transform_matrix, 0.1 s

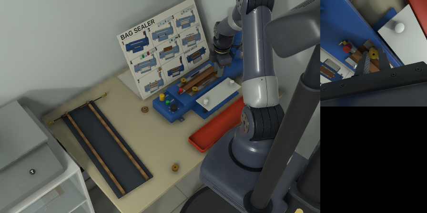R 407 -278 86, -1 0 -100, -87 49 0, 22. Base. Camera -176 714 1185, 44 -47 -76, -73 -68 0
matrix: -0.491 -0.871 -0.005 0.407 -0.871 0.491 -0.004 -0.278 0.006 0.003 -1.000 0.086; gripper: 0.022
base: 0.000 0.000 0.000

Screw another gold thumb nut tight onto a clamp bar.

matrix: -0.858 -0.513 0.002 0.408 -0.513 0.858 -0.006 -0.277 0.001 -0.006 -1.000 0.087; gripper: 0.018
